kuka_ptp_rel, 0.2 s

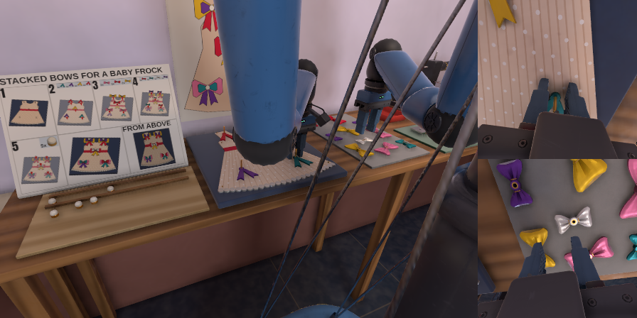R joints 23 -7 118 0 -110 -23, 360 -333 61, 0 0 -100, 0 -100 0, 37. L joints -45 8 94 0 -102 43, 367 -72 25, -1 0 -100, -3 -100 0, 25. Torso joints 747. Base. Camera -182 334 389, 80 -33 -50, -39 -92 -1

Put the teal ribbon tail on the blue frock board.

L: GRIP(23.7)
